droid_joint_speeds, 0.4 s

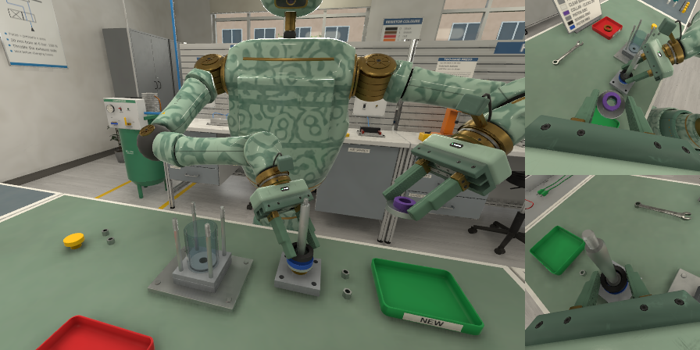R joints 66 14 -83 105 44 -73 69, 492 102 73, 53 51 -67, 70 -71 2, 44. L joints 61 76 -54 114 126 -60 -24, 481 251 180, 30 -68 -67, -91 -41 1, 47. Torso joints 288. Base. Camera 858 111 351, -91 -21 -37, -24 97 2

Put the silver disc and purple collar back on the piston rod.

[-0.03, 0.00, -0.01, -0.02, -0.04, 0.04, -0.01, 0.42, 0.11, -0.03, 0.00, 0.23, -0.17, -0.01, 0.37, 0.66, 0.000, 0.000, 0.000, 0.000]
